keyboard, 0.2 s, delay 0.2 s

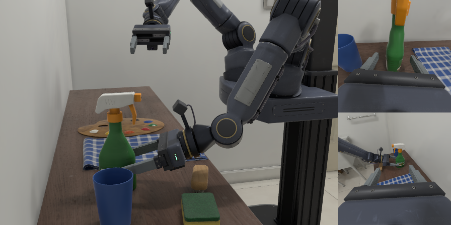R -59 103 1033, -6 37 -93, -100 0 6, 81. L -88 322 745, -95 31 2, 2 -1 100, 90. Camera 390, 0 27 96, 100 1 0

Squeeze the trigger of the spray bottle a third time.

L> d35 r10 s1
